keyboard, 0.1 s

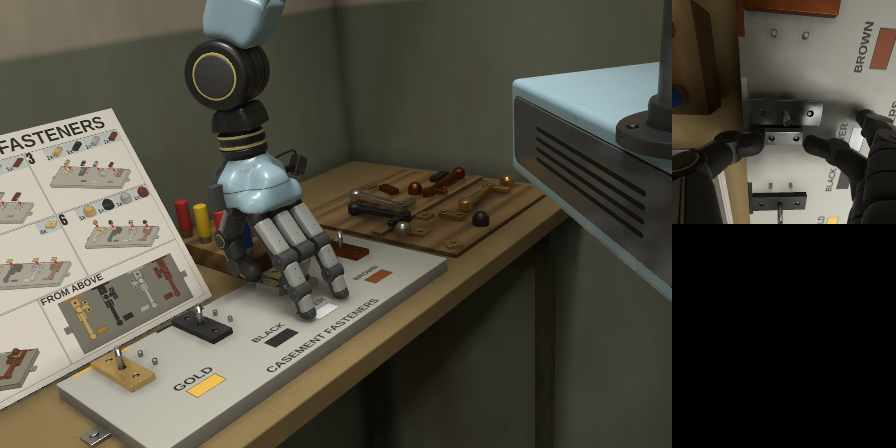R -128 368 779, 4 100 -4, 75 -6 -66, 43, tips 0 -35 158, 30 95 176, 0 32 161, -30 95 176. Base. Camera 401, -4 35 93, 99 11 0

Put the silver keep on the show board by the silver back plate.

> d1 r9 w1 z3 thumb 0 -2 0 middle 0 2 0
